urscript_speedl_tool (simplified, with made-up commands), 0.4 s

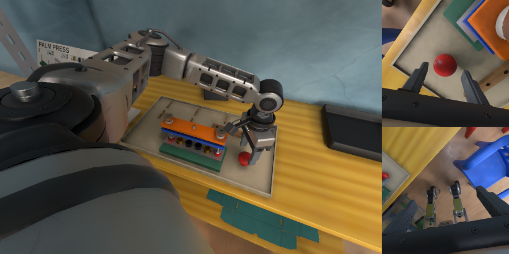R 337 177 58, 0 100 0, 60 0 -80, 110. L 177 438 333, 1 100 0, -13 0 99, 62. Base. Head 53 45. Camera 509, 0 70 71, 100 0 0

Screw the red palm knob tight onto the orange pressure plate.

right: speedl(in_tool([0.000, 0.000, 0.000, 0.00, 0.00, 0.00]), a=5)
right: rq_move(0)
left: speedl(in_tool([-0.001, -0.001, 0.055, 0.02, 0.02, 0.00]), a=5)
left: rq_move(112)
set_base([0.000, 0.000, 0.000])
set_head([0.00, 0.00])
